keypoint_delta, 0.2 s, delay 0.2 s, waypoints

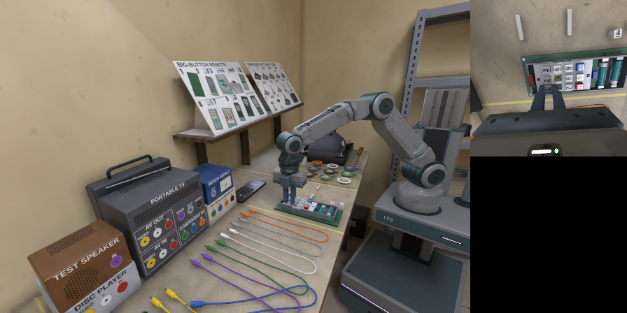R 164 440 698, 0 100 0, 82 0 -58, 14. Base. Camera 479, -3 33 94, 100 9 0

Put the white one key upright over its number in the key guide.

R500499499491501505508501495 B500500500
